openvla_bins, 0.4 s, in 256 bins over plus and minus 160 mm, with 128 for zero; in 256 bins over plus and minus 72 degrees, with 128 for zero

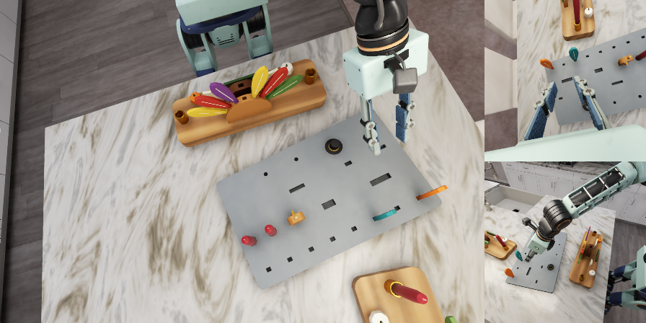R 271 -46 491, 39 67 63, -90 43 11, 43. Camera 700, -17 -31 -94

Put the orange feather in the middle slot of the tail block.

190 160 137 126 122 127 79
